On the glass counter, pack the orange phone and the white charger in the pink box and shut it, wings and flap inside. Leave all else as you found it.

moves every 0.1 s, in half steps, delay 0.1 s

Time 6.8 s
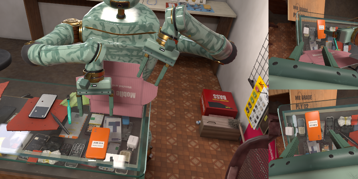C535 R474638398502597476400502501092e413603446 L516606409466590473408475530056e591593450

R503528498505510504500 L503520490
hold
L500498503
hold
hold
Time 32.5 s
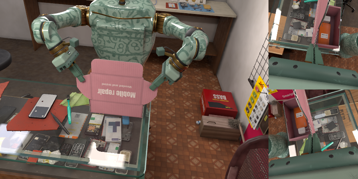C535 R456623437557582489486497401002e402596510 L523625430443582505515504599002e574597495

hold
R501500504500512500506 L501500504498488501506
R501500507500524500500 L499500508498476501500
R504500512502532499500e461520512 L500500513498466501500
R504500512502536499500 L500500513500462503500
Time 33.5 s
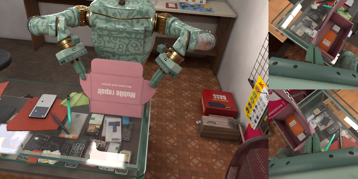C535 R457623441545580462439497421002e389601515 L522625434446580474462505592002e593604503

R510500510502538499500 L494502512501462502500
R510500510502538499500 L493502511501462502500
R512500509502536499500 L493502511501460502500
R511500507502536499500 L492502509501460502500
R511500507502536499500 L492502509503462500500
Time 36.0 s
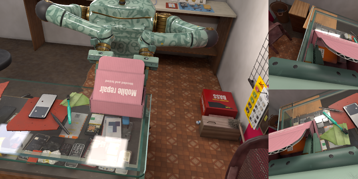C535 R467636457491564424401504515003e403582513 L517638452492564424400496507003e593600504

hold
hold
R499504498503500500490 L500504500502500499518
hold
hold
hold
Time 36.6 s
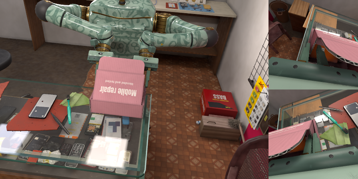C535 R467637457491564424401504515002e403582513 L516639452492565424400496507020e593600504

L503494508
L507484525
L513474540503502500500
L524468544504508502500
R500506500 L541468527508516507503
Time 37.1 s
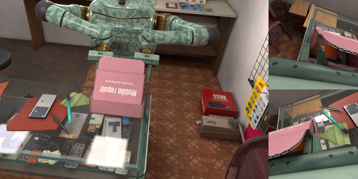C535 R467637457491564424401504515002e403582513 L518636457491566425400496508020e595598505

R500508500500500500500e503496500 L558476496513524510500
R500510500498498501500e504490502 L559482472516530511508
R498512501e504492502 L551480458517532512500
R498514501501498502500e503496500 L525478440515530513525
R498516501501498502500 L496476422514530515500
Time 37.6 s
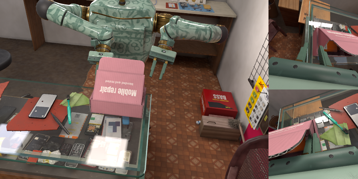C535 R467638458491562422401504514002e405579514 L532629453468573439406484531046e611601521

R498516501501498502500 L468480416514530512521
R498516501504498502500e502502499 L450486420514530512500
R498516501504498502500e500498500 L432498439514530512511
R498518501504498502500e502502499 L416512464514530512500
R498518501504498502500e500506497 L402524485514530512508
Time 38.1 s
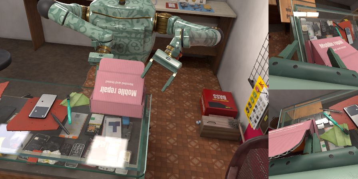C535 R467639458491558419401503513002e406578513 L522625435447575459419470551089e600602509

R498518501504498502500 L395530498514530512500e425518449
L392536505514530512507
L395532508514530512500
R499512498506500501500 L406540512513526510504
L425542515509520508500
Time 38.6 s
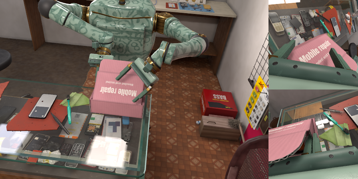C535 R467640458491557418401502512002e407578513 L495633434431572487440454566104e579606496

L456538519506512505500
L482530519
R499508498507500499522 L495518514
L501508504
hold
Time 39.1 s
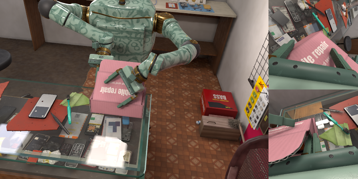C535 R467642458491557419401502512024e407579513 L484642438427569498449448568108e572612493

hold
R500494510501500502500
R500486526
R501472544
R502462562
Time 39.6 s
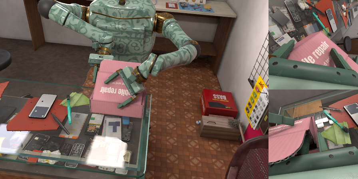C535 R467641461491559419401501512024e407578514 L484642438427569498449448568108e572612493

R518456562500500500519e519448521
R542452548e549440520
R563450535500500503534
R569450530
R570448525501498502517
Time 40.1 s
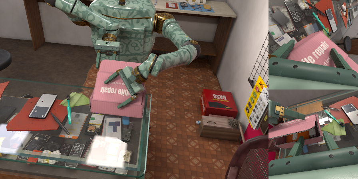C535 R475629474491558419401501511063e415565518 L484642438427569498449448568108e572612493

R568446516501498502500 L500502503
R557448502
R539456485
R521470481
R507486489
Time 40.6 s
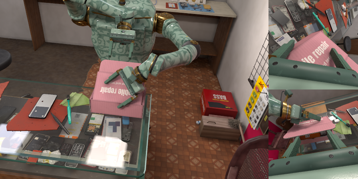C535 R491616476491559420401500511080e427559521 L484642438427569498449448568108e572612493

hold
hold
hold
R501510492 L500498503502502499495
R502522486500502500500 L498498504504502499500
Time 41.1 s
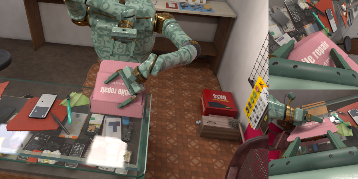C535 R492614474492559419401500511080e428559521 L484642438427569498449448568108e572612493

R501526489
R502526496 L498498501502500499500
R501536504
R500550510
R499560506 L500498503
